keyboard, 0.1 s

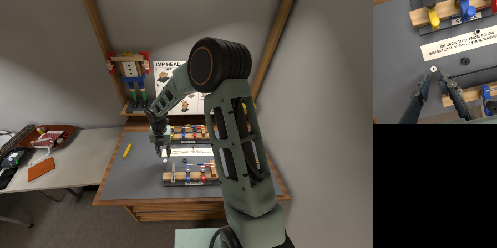R -118 633 445, 0 100 0, 100 0 3, 31. Base. Camera 1587, 0 68 73, 100 0 0

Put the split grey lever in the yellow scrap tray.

> d8 r13 s14 x5
